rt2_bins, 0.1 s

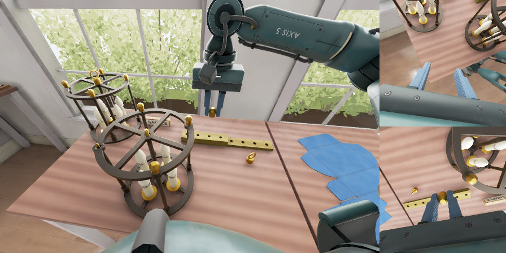R 416 -147 293, 0 0 -100, 36 93 0, 20. L 452 432 355, 25 -35 -90, -82 -57 0, 51. Base. Camera 112 -17 517, 74 -16 -66, -21 -98 0

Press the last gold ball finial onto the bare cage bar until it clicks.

0 126 145 135 128 128 129 233 128 128 128 128 128 128 136 128 128 128
